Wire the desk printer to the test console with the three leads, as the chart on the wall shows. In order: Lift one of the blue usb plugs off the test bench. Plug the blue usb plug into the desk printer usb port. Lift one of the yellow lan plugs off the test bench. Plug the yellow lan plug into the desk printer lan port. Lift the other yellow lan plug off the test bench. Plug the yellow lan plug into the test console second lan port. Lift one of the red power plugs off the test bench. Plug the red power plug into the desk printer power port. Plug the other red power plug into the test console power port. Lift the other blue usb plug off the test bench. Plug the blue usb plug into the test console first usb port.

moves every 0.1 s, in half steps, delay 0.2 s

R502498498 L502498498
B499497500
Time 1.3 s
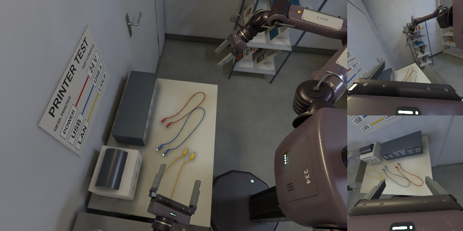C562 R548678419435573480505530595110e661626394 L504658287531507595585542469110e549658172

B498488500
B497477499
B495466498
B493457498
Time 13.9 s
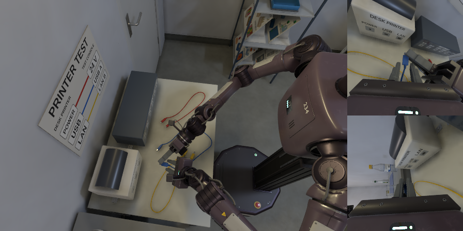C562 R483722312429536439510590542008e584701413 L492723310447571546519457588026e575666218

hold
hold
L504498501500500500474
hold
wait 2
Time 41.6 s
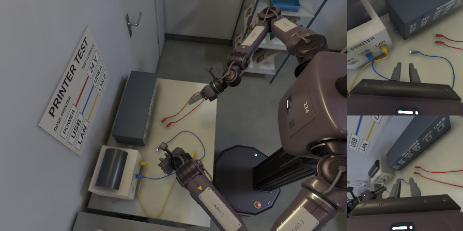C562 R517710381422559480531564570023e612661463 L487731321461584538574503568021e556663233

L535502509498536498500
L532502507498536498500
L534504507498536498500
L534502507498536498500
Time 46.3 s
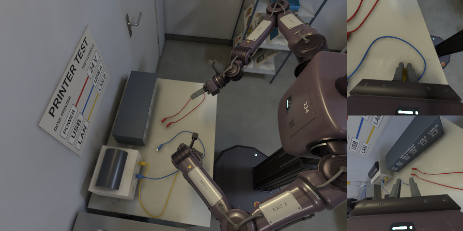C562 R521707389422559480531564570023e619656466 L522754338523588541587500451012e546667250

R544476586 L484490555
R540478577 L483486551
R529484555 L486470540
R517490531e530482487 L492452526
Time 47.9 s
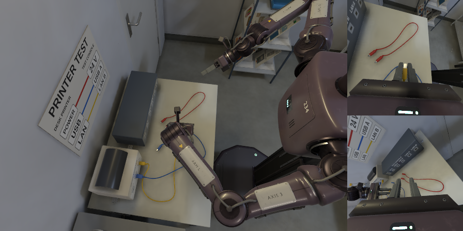C562 R534701416422559480531564570023e650629462 L512730362524579557597481486012e540664263

L487492515506470482500
L485490516508468482500
L485490516508468482500
L487490515506470482500
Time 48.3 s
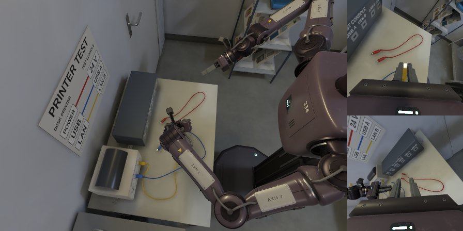C562 R534701416422559480531564570023e650629462 L509728366520573565594467508012e541668262

R501498496 L487490515506470482500
R498500492 L485490516506468482500
R488506476 L485490516506468480500
R478512456 L485492516508468482500
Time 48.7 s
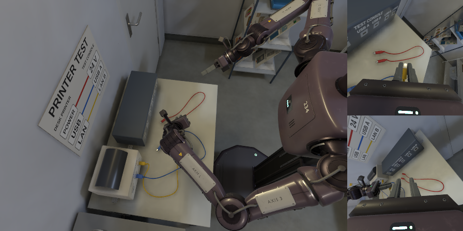C562 R534701416422559480531564570023e650629462 L505726370513567573584454527012e543673262

R465520434 L483492514508468482500
R455526418 L484492512506468482500
R453526410 L485490514506470482500
R453526410 L485490516506470482500
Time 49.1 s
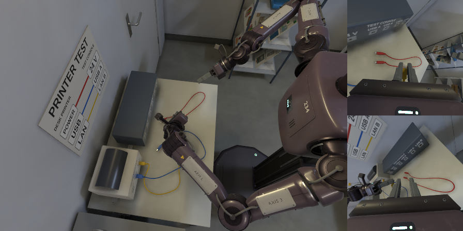C562 R527705405422559480530564570023e640638466 L501724373504562578567440544012e546678261

R452526414 L487490515506468482500
R454528422e403572470 L487490513506468482500
R454530441 L486490511506470482500
R456528461 L486492511507472484500
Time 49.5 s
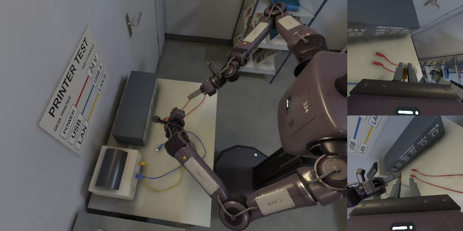C562 R516711386422559480531564570023e617658465 L497723377493559581546430555012e548682262

R469522478 L490492508506480488500
R481514490 L495496505503488493500
R493506495 L500496502501494496500
hold
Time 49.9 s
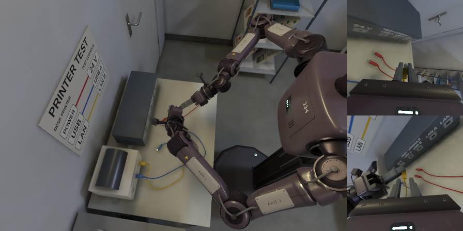C562 R507717378422559480531564570023e604668459 L494721379485557581528424558012e550685263

hold
hold
R497502497
R491506496
R482510494
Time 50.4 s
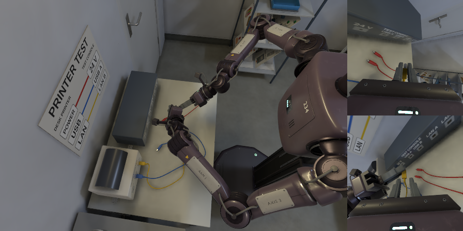C562 R506718378422559480531564570023e604669459 L494721380484557581526423559012e550686264

R478512493
R478512493
R482512492
R488508494
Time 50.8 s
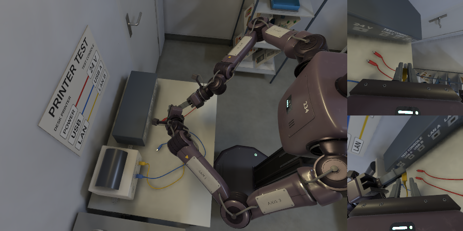C562 R502720377422559480531564570023e601671457 L494721380484557581526423559012e550686264

R493504497
hold
hold
R502498500500500500477
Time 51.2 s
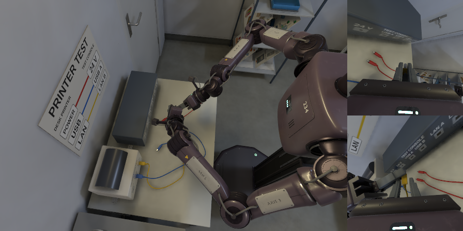C562 R499722376422559480531564570023e599672455 L494721380484557581526423559012e550686264

hold
hold
hold
hold
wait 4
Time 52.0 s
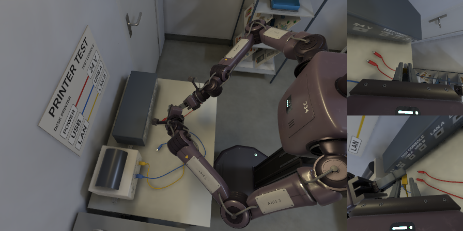C562 R499723376422559480530564570023e599672455 L494721380484557581526423559012e550686264

hold
hold
hold
L502498498500500500514
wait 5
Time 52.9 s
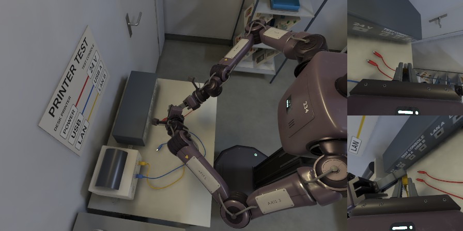C562 R499722376422559480531564570014e599672455 L494721380485557581526423559012e550686264

L503494495
L504490489
R502498498502500500500 L506482474
R502498500 L512472454
